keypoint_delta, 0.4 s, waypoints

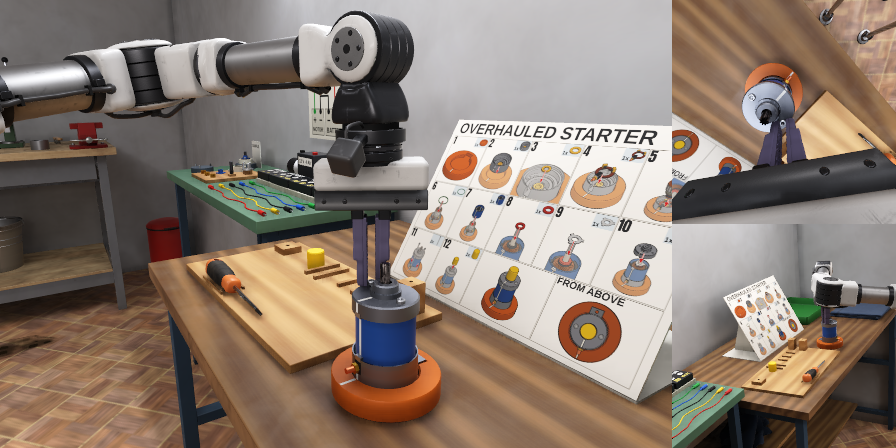R 35 176 468, 1 100 0, -100 1 9, 8. Camera 298, 0 25 97, 100 2 0

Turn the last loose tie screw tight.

R496499499506501527492500471
